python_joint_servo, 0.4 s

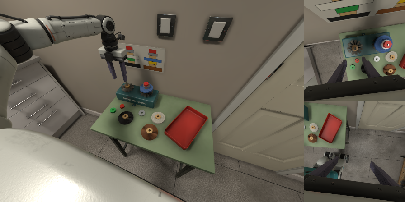R joints 143 67 -105 115 -56 112 -128, 320 -312 373, 0 0 -100, 0 -100 0, 128. L joints 109 50 -113 70 104 -87 20, 545 401 192, -1 0 -100, 6 -100 0, 61. Torso joints 338. Base. Head 22 48. Camera 143 30 546, 62 25 -74, 38 -93 0
right.servo_j([2.494, 1.168, -1.828, 2.009, -0.979, 1.950, -2.232])
right.gripper.move(0.128)
left.servo_j([1.896, 0.879, -1.967, 1.214, 1.819, -1.517, 0.347])
left.gripper.move(0.061)
torso.move(0.338)
base.move(0.000, 0.000, 0.000)
head.move(0.387, 0.831)

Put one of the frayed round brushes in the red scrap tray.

left.servo_j([1.758, 0.734, -1.931, 0.976, 1.818, -1.457, 0.264])
